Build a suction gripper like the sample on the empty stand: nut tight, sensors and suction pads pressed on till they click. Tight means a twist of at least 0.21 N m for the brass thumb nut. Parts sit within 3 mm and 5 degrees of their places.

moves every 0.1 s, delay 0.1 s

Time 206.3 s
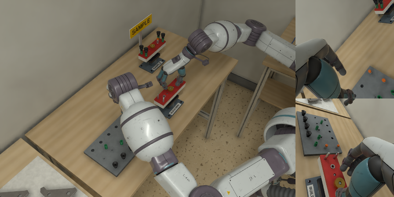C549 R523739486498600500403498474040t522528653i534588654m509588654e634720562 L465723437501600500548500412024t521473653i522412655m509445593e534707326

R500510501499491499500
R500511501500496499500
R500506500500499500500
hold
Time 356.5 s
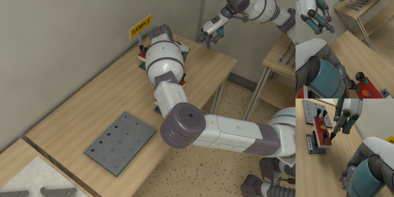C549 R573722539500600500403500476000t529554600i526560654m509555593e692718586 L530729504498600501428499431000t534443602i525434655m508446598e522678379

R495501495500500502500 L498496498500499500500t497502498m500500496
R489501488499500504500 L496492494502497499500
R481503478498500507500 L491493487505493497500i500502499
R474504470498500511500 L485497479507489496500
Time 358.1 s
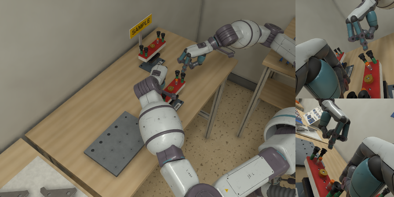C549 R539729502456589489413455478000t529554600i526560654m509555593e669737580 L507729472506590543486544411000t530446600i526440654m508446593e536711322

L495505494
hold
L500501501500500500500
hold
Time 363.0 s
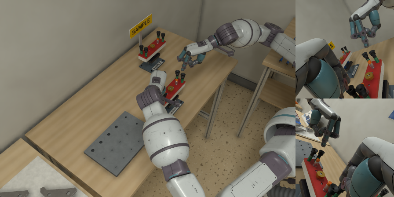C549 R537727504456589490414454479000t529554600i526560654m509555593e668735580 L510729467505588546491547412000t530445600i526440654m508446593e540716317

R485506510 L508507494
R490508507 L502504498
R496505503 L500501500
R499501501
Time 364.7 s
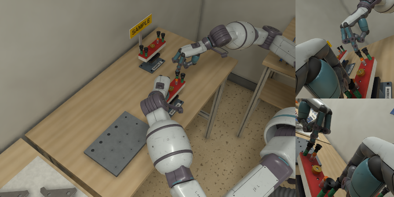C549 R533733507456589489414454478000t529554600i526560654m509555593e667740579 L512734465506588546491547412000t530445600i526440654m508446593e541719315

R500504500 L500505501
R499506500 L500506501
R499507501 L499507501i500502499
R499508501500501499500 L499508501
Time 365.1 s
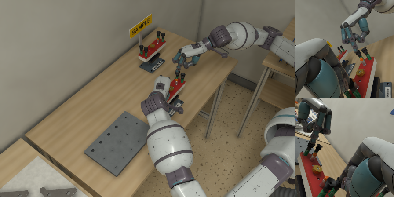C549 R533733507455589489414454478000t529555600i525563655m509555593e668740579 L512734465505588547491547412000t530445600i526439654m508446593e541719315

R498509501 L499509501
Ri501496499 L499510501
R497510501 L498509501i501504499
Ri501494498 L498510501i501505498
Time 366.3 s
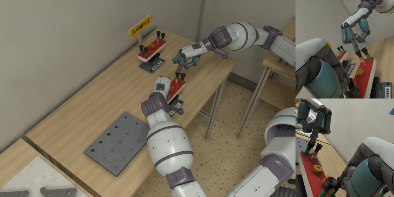C549 R533734507455589489414453479000t529554600i526560654m509555593e668740579 L513735465505588547491548413000t530445600i526439654m508446593e541720315

R498506501 L498506501
R498504502i501494498 L498504501
R498502502 L499502501i501506497
R499501501 L499501501
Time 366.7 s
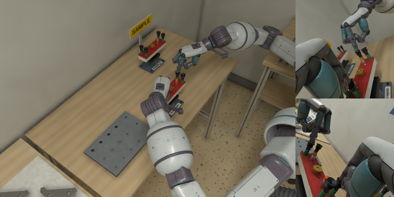C549 R533733507455589489414454479000t529554600i526560654m509555593e667740579 L512735465506588547491547412000t530445600i526441653m508446593e541720315

R499499500i501494498 L499499501i501505498
R499498500 L499498500i501505499
R499496500 L500496500
R500494500 L500494500i499500500
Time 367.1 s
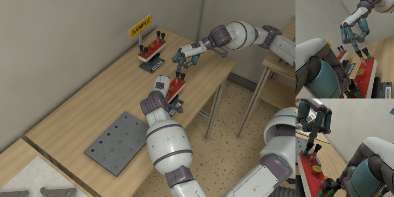C549 R532732507456589490413455479000t529554600i526558653m509555593e667739579 L512733465506588546491547412000t530446600i527442653m508446593e541719315

R501493500i500499500 L500493500i499498501
R500493500i500502501 L500494500
R500494500 L500495500
hold
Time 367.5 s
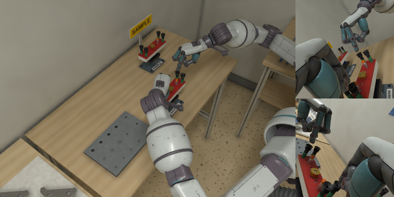C549 R533729507456589490413455479000t529554600i526559654m509555593e666737579 L512731465506588546491547412000t530445600i526440654m508446593e541718315

Li500501500
hold
Li500501500
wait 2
R500493502 L499492499
R502485505501500498500 L495484497498499500500
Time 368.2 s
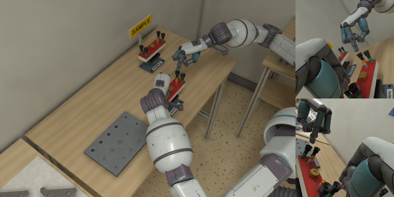C549 R533729507456589490413455479000t529555600i526560654m509555593e666736579 L512730465506588546491547412000t530445600i526441653m508446593e541718316

R507482516502500494500 L484481490493497500500
R511484528502500490500e509472505 L472483483489496500500
R514485537503500487500 L464485480487495501500
R516486541503500486500 L461486479485495501500e491484513
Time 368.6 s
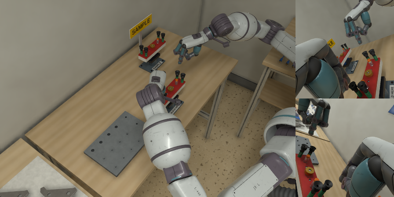C549 R536722516465593492409464478000t529555600i526560654m509555593e669726581 L503723459504593537494537407000t530445600i526441654m508446593e539712319

R516487541503500485500 L460487478484495501500
R515487541504500485500 L460488478484494500500
R515488539504500485500 L462487479485494501500
R514489535504500486500 L465489480486495501500
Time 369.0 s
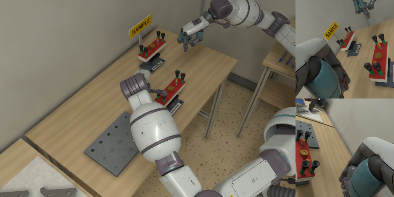C549 R544717533485599497404485477000t529555600i526560654m509555593e671716581 L486718449502599516502516401000t530445600i526441654m508446593e535705325

R511491528503500489500 L473491485489496501500
R507494519502500493500e501486499 L480493489492497501500
R504498510502500496500 L489497494495499501500
R501499503501500498500
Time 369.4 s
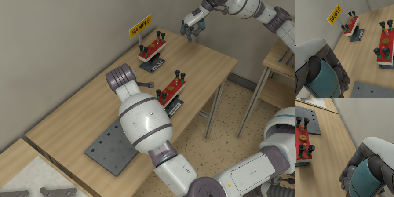C549 R549713544499600500403499476000t529555600i526560654m509555593e671711581 L475714442501600503507503400000t530445600i526441654m508446593e533699330

R500500500
hold
hold
hold
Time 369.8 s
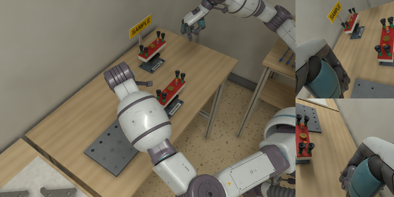C549 R550713544500600500403500476000t529555600i526560654m509555593e671710581 L475715442501600502506502400000t530445600i526441654m508446593e533699330

Lt500500503i500497501m500500501
Lt498502522i498479505m499499514
Lt495523546i497458505m498486539
Lt493551548i502448501m498450555
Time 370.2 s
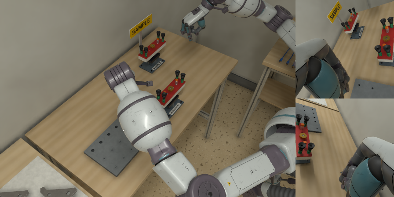C549 R550713544500600500403500476000t529555600i526560654m509555593e671710581 L475715442500600502506502400000t528449624i524419658m508444611e533699330

Lt494563528i504456496m498435544
Lt497543508i506470495m499448520
Lt499521498m500473502
Lt500508498m500485499
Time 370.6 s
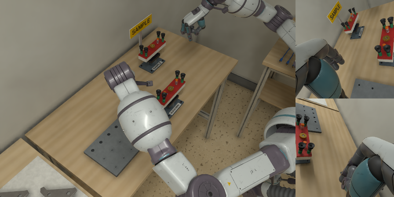C549 R550713544500600500403500476000t529555600i526560654m509555593e671710581 L475715442500600502506502400114t522509653i529372654m505379655e533699330

hold
hold
Rt500501506i499508503m500500504
Rt498493531i498530506m499501522
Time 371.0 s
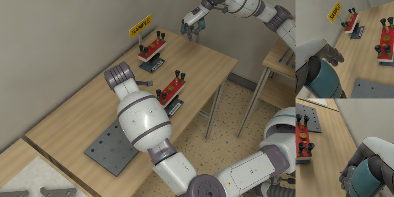C549 R550713544500600500403500476000t529555601i526562654m509554594e671710581 L475715442500600502506502400119t522513652i530371654m505370654e533699330

Rt495467550i498552503m498525548
Rt493437543i503555498m497565554
Rt495444521i506536496m499564535
Rt497464501i505519496m500542511
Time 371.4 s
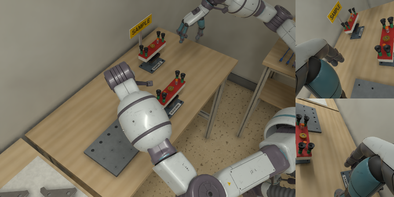C549 R550713544500600500403500476094t522501655i527622656m506609654e671710581 L475715442500600502506502400119t522513652i530371654m505370654e533699330

Rt499486497m500521500
hold
Rt500497499m500507500
Ri500503499
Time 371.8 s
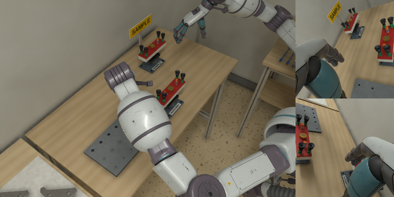C549 R550713544500600500403500476119t521487652i530627654m506629654e671710581 L475715442500600502506502400119t522513652i530371654m505370654e533699330

Rm500501500
hold
hold
hold
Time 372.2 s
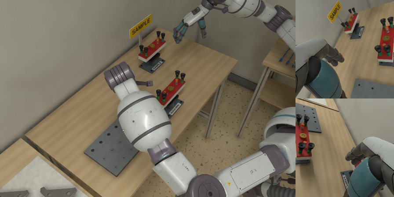C549 R550713544500600500403500476119t521486652i530630653m506630655e671710581 L475715442500600502506502400119t522513652i530371654m505370654e533699330

hold
hold
hold
hold
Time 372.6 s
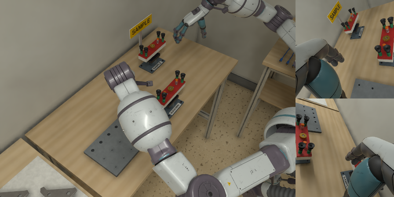C549 R550713544500600500403500476119t521486652i530630653m506630655e671710581 L475715442500600502506502400119t522513652i530371654m505370654e533699330

hold
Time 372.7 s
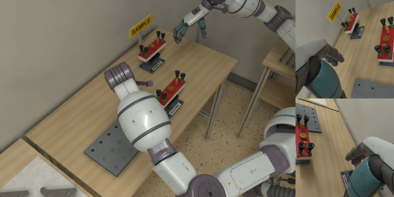C549 R550713544500600500403500476119t521486652i530630653m506630655e671710581 L475715442500600502506502400119t522513652i530371654m505370654e533699330

hold
hold
hold
hold
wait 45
done
